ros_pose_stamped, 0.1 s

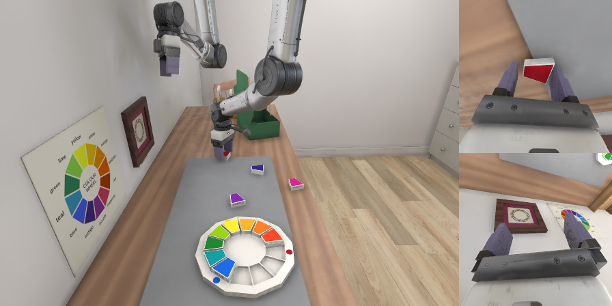R 259 -89 368, 22 18 -96, 15 96 22, 94. L 89 -46 34, 0 0 -100, 92 40 0, 58. Base. Camera 603 768 514, -49 -74 -45, -82 57 -4
right_pose: {position: {x: 0.2594, y: -0.0887, z: 0.3679}, orientation: {x: 0.088, y: 0.985, z: 0.103, w: 0.105}}
right_gripper: {position: 0.0940}
left_pose: {position: {x: 0.0894, y: -0.0461, z: 0.0337}, orientation: {x: 0.549, y: 0.836, z: 0.000, w: 0.001}}
left_gripper: {position: 0.0585}
base: {forward: 0.0000, left: 0.0000, turn_left: 0.000}

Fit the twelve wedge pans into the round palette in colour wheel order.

right_pose: {position: {x: 0.2595, y: -0.0885, z: 0.3679}, orientation: {x: 0.088, y: 0.985, z: 0.103, w: 0.105}}
left_pose: {position: {x: 0.0894, y: -0.0461, z: 0.0317}, orientation: {x: 0.550, y: 0.835, z: 0.001, w: 0.000}}
left_gripper: {position: 0.0385}
base: {forward: 0.0001, left: 0.0000, turn_left: 0.000}
